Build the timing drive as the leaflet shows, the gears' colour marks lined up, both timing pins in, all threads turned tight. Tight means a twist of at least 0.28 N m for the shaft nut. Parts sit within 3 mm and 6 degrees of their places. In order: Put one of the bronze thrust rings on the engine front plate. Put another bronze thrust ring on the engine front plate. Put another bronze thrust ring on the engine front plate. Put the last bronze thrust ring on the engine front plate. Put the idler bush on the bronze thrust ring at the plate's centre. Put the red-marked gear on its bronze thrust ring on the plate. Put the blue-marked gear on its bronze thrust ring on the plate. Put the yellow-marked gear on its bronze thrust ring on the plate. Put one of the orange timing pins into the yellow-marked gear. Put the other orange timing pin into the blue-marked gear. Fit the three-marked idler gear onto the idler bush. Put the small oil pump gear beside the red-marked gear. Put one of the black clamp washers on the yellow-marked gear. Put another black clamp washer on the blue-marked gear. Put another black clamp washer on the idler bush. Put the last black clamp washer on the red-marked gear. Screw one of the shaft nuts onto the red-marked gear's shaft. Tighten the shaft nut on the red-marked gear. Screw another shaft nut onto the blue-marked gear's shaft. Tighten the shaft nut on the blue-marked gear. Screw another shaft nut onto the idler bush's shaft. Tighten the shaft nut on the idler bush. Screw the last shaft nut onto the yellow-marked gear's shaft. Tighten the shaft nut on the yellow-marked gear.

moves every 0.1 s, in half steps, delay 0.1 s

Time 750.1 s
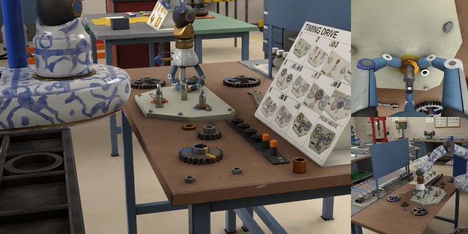C517 R503612696500600500521500598036t500473632i522513632m478513632e455494661

R499494498t500498500i501501500m499501500
R500482500t500498500i502501500m498501500
R500466500t500497500i503501500m497502500
R500442500
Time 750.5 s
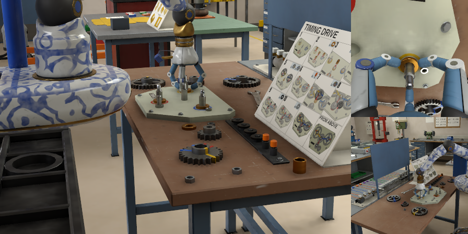C517 R503610696500600500521500598041t500471632i524514632m476514632e455492661

R499424498m498501500
R501424496500496500500t500497502i503502502m497501502
R500438481500494500500e484460478
R503466412498492501500i502501501m498501501e494444458
